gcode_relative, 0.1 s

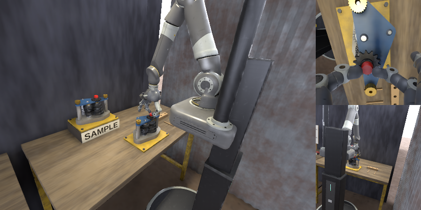R 393 3 177, 0 0 -100, 99 -16 0, 17, tips 0 -23 158, 30 95 176, 0 17 160, -30 103 173. Base. Camera -159 665 589, 56 -74 -37, -77 -63 9

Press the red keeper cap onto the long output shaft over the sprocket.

G91 G1 X0.2 Y0.5 Z-1.6 A0.0 B0.0 C0.0 S2.2
